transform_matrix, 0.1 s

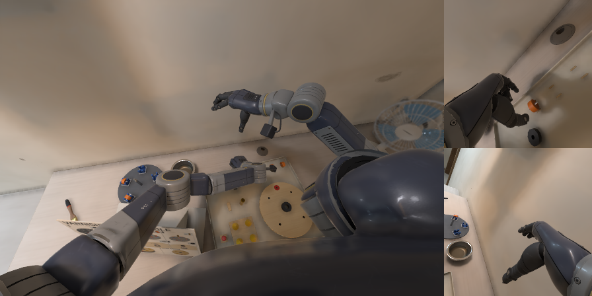R 432 -151 421, 32 27 -91, 70 58 42, 96, tips 15 -12 123, 21 106 124, 4 106 125, -13 107 122, -28 104 102. L 387 -202 63, 2 21 -98, -99 12 1, 37, tips 15 -11 125, 15 -83 125, 6 -44 74, -10 -40 66, -21 -39 60. Base. Head -17 57. Camera 100 -24 786, 52 -16 -84, -30 -95 0
right matrix: -0.642 0.696 0.322 0.432 0.767 0.583 0.268 -0.151 0.000 0.419 -0.908 0.421; gripper: 0.096; thumb: 0.015 -0.012 0.123; index: 0.021 0.106 0.124; middle: 0.004 0.106 0.125; ring: -0.013 0.107 0.122; little: -0.028 0.104 0.102
left matrix: -0.115 -0.993 0.016 0.387 -0.971 0.116 0.207 -0.202 -0.207 0.008 -0.978 0.063; gripper: 0.037; thumb: 0.015 -0.011 0.125; index: 0.015 -0.083 0.125; middle: 0.006 -0.044 0.074; ring: -0.010 -0.040 0.066; little: -0.021 -0.039 0.060
base: 0.000 0.000 0.000
head: -0.305 0.996

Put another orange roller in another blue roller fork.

right matrix: -0.642 0.696 0.321 0.432 0.767 0.583 0.267 -0.150 -0.001 0.418 -0.908 0.421
left matrix: -0.053 -0.998 0.015 0.377 -0.973 0.055 0.223 -0.209 -0.223 -0.003 -0.975 0.061; index: 0.015 -0.083 0.126; middle: 0.006 -0.044 0.073
